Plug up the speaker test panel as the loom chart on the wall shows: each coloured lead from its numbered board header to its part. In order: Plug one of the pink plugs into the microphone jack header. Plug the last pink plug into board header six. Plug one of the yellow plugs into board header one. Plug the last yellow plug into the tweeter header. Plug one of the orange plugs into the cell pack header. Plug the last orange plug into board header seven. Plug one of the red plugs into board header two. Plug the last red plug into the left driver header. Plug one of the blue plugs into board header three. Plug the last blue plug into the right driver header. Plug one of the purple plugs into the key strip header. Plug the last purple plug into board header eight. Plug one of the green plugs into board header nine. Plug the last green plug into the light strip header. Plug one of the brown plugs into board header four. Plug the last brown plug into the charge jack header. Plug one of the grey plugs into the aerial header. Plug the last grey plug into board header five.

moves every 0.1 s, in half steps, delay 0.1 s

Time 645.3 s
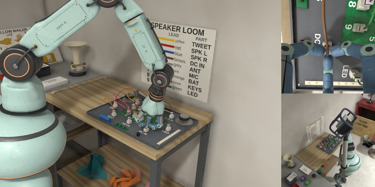C522 R507638502481596522591509540010t500485633i510507633m490506631e471506489

hold
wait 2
R498500501
R498502501
hold
R499504498
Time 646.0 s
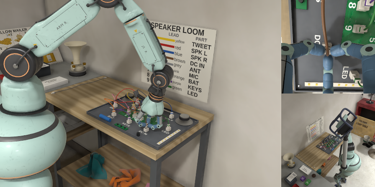C522 R507638503481596522591509539010t500485633i510507633m490506631e471506489

hold
R500504500
hold
Rt500503498i497495497m501500500
Rt500504498i496495497m501499499
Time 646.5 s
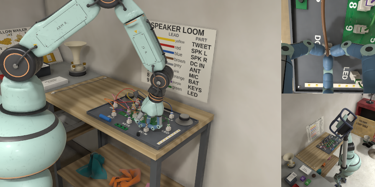C522 R506638503481596522591509539010t500485632i510507633m490506631e471506489

Rm502499499
R500500500t500505498i495494496
R501500502
Rt500504498i496494497
Rt500503498i497495497m499500500
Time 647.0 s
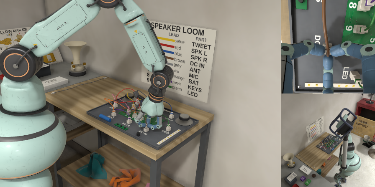C522 R506638503481596522591509539008t500486633i510507633m492505630e471506489

R500504500
Rt500502499i498496498m498501501
hold
Rt500503499i497496498
Rt500504498i497495497m501500500
Ri496495497
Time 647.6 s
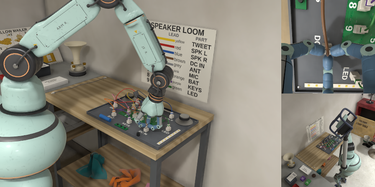C522 R506639503481596522591509539009t500485632i511507633m491505630e471506489

Rt500505497i495494495m503498498
Rt500508495i491491492m506496495
R502504499t500510493i488490489m508495493
Rt500510494
Rm506497496
R503504500
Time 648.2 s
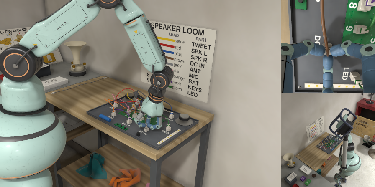C522 R506639503481595522591509539007t500486632i511507632m494503628e472506489

hold
hold
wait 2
R502506499500502500500
R502506499500504500500
R504506499500504500500
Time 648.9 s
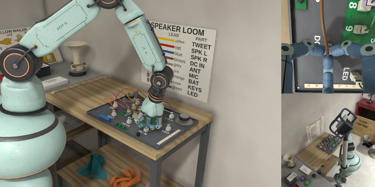C522 R506639503481595523592510538006t500486632i511506632m495503628e472507489

R504508499499504498500
R503508497499504498500
R503510497
hold
R504508499
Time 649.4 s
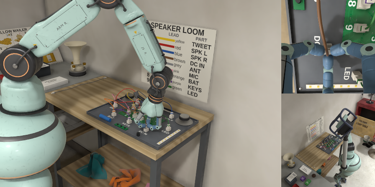C522 R506640503481596523593510536006t500485632i511506632m495503628e472507489

hold
hold
R504508499i487490489m504497497
R503510497
hold
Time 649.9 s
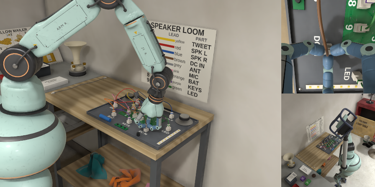C522 R507640503481596523593509536006t500485632i511506632m495503628e472507489

R504510499
R504508499
R504508499
hold
R503510497
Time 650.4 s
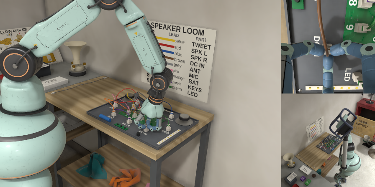C522 R507641503481596523593510536006t500485632i512506632m495503627e472508489

Rt500511493m503498498
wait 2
R503506497500500500500t500506497i493495495m502499499
R502504499t500499500i499500500m501500500
Rt500498500i502501500m498501500
R502502499501500502500t500495500i504502500m496502500
R500498500t500494500i506503500m491505502
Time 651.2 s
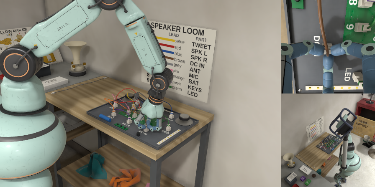C522 R507641502481595523593510536009t500484632i513507633m495503627e473508489

R500492500t500496500i506504500m491505504
R500484500t500499500i503503500m492505504
R500474500i501501500m495503503
R500460500m497502502
R495446504497504500500m498501501
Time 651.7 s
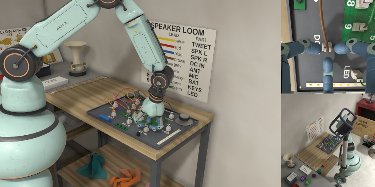C522 R507636503481595524593510536024t500479632i518510632m484509631e470504489

R482430516496510498500
R461416531497518497500
R434432552496524498500
R414460569495530497500
R405480580495532497500
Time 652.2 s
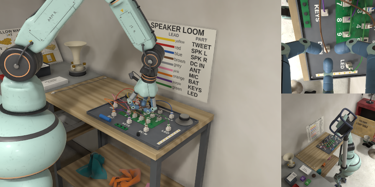C522 R496619511487597522598509520025t500479632i518510632m483510632e450487494

R404490581493532498500
R402496582493532498500
R401498584493532498500
R399498582494534500500
R399498582494534500500
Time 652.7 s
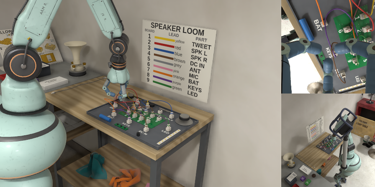C522 R469617533497598517599505489025t500479632i518510632m483510632e432479504

R402498582493532501500
R404496581493532501500
R402496582494532502500
R402498582494532502500
R401498584494534502500
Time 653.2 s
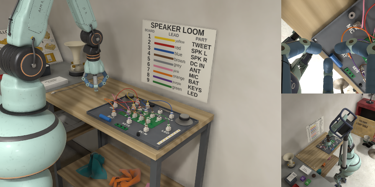C522 R442616555502599510591503458025t500479632i518510632m483510632e419478513

R401498584494534502500
R402498582493532504500
R402500582493532504500
R402500582494532505500
R401502584494534505500
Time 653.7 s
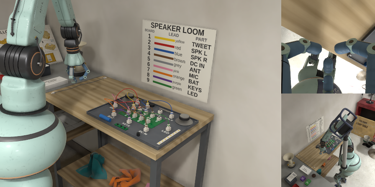C522 R415615576503600503573500432025t500479632i518510632m483510632e408482527

R406512581492534507500
R408526580494532508500
R414548575495532507500
R420568567495532507500
R437582552497526505500
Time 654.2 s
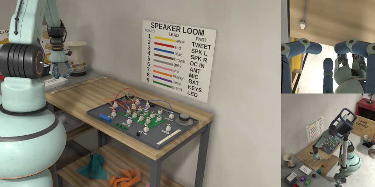C522 R390623597498600496549497413025t500479632i518510632m483510632e398496546

R455584539498518504500
R471570528500510503500
R483548517
R494524508
R498508501
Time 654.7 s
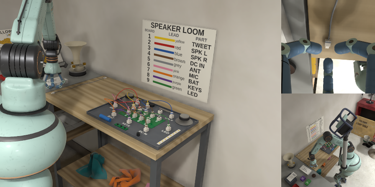C522 R380640605496600494539496408025t500479632i518510632m483510632e393509557

hold
hold
R503502500500502500500
R504510499500506500500
R506520498498508501500
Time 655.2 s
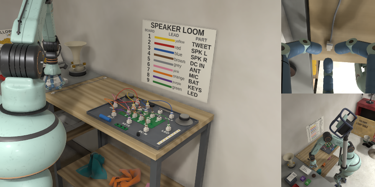C522 R380641605495600495538497407025t500479632i518510632m483510632e394510557

R504524499498506501500
R500524500
R500514500
R500506500
R500504500
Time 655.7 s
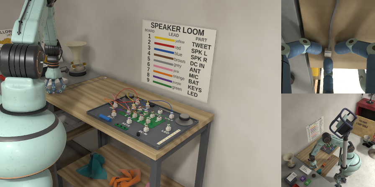C522 R380646605495600494534496406025t500479632i518510632m483510632e394513560

hold
R500502500m499500501
R500502500
R500504500
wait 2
Rt500505500i496498500m503498501
hold
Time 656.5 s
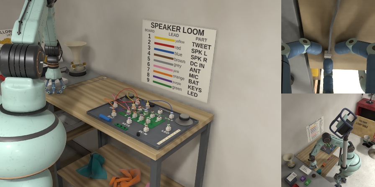C522 R380646605494600494534496406025t500480632i518510632m483510631e394513560

Ri496498500m503498501
R501502502t500504500i496498500m503498501
Rt500504500i496498500m503498501
Rt500504500i496498500m503498501
Rt500499500i500500499m504498501
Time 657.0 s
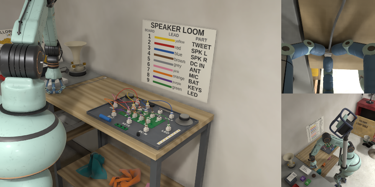C522 R380646605494600494534496406014t500486633i513507633m486508632e394513560

Ri500500499
Rm504498500
Rm504498501
Rt500505497i495497496m504498497
Rt500508495i490494493m509495494
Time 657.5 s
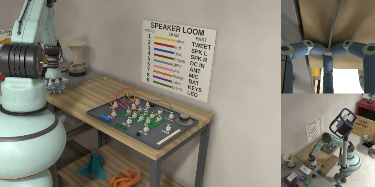C522 R380646605494600494534496406012t500485633i513508633m489506632e394513560

Rt500511493i486492490m511494491
Rm510494493
hold
hold
R500486500m509494494
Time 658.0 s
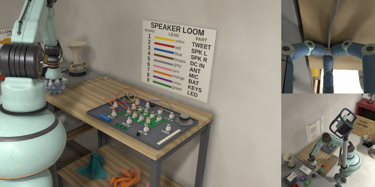C522 R380646605494600494534496406009t500487632i511507632m491506630e394513560

R501468502
R504446502500498500500t500508495i490493492m507495495
R511430504500492500500t500506496i492495494m505496497
R524414506502476499500
R536404511500462497500t500507495i490494492m506496495
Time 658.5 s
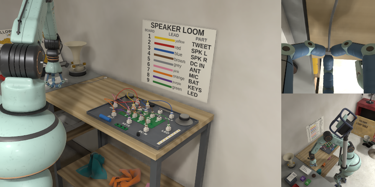C522 R382633606495600494539497408009t500487632i511507632m491505631e396503553

R546396516500452497500t500508494i489493491m508495494
R553396518502444499500t500509494i488492490m509494493
R560396520502442499500
R565400520502444499500
R572406522502442499500
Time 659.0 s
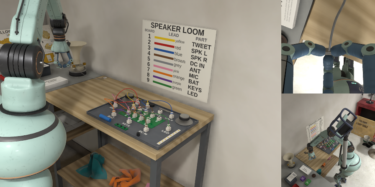C522 R396604610499600495578498437009t500487632i511507632m491505631e402492541

R578412525502442499500
R585418527503442500500
R590424530503442500500
R596430531503442500500
R600436533503440500500
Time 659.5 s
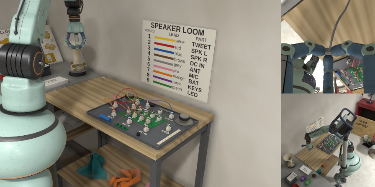C522 R419581618500600498599499488008t500487632i511507632m491505631e411491538

R598442531502442499500
R598440531502446499500
R590438530501462502500
R576438527500480500500
R553442518502492499500
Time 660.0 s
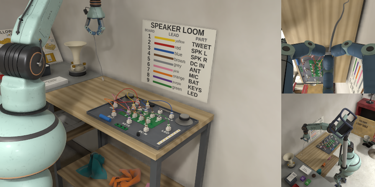C522 R445564627499600500595501532008t500487632i511507632m491505631e421499545

R533446511
R515456505499500498500t500508495i490492492m506496496
R506470498t500509494i489492491m507495495
R510486475500500500500i488491490m508494494
R522494452t500506496i492493493m504497497
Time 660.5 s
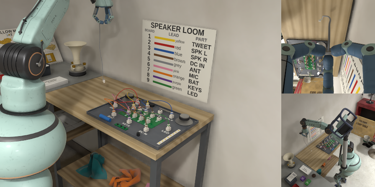C522 R452552628500600500594500534008t500487632i511507632m491505631e424501545

R525498441
R527500440t500508495i491492492m505496496
R527500442t500509494i489492491m507495495
R527500440t500508495i491492492m505496496
R527500440t500507495i492493493m504497497
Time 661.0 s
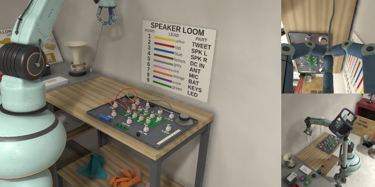C522 R459552612500600501594500534008t500487632i511507632m491505631e424489531

R527500442
R528500441
R525500444
R520500453
R515500466
